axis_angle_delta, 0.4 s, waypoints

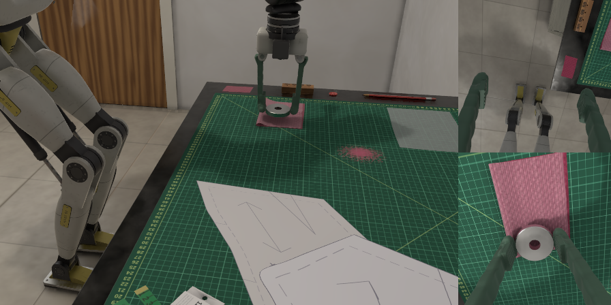R 682 -259 42, 0 0 -100, 100 0 0, 53. L 590 45 253, 0 0 -100, 0 -100 0, 124. Camera 724 -1155 423, -14 86 -49, 99 17 0

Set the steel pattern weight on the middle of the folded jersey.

right position: 0.9 3.8 -1.6; rotation: 0.30 -0.94 -0.15 0.2; gripper: 4.3
left position: 0.0 0.0 0.0; rotation: -0.92 -0.15 0.37 0.1
